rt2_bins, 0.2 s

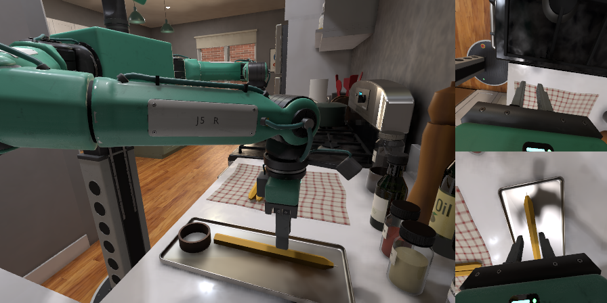R 656 -270 54, 1 2 -100, 5 -100 -1, 33. L 461 233 142, 0 1 -100, 100 2 0, 24. Base. Camera 704 -613 320, -38 87 -30, 92 39 -4

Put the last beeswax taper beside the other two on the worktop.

0 128 127 128 128 128 128 178 128 128 128 128 128 128 200 128 128 128
